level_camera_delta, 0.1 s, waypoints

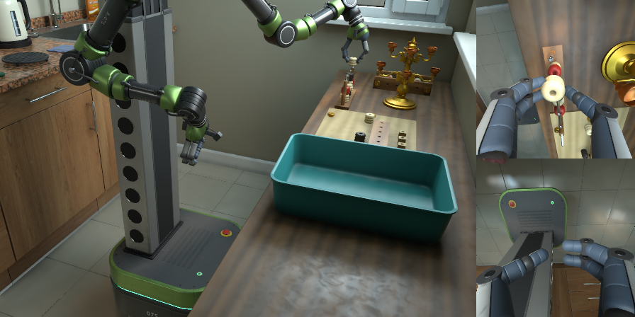R -126 634 1191, -12 99 3, -29 -1 -96, 19, tips 0 -19 130, 12 18 131, -12 17 130. L 517 448 1824, 0 100 0, 84 0 -54, 26, tips 0 19 145, 12 -24 147, -12 -23 146. Base. Camera 1376, 1 46 89, 100 -3 0

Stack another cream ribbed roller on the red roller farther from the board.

R500500499500500500499t500500500i500500499m500500500 L500506498500501500486t500488496i500511497m500509497 B500500500
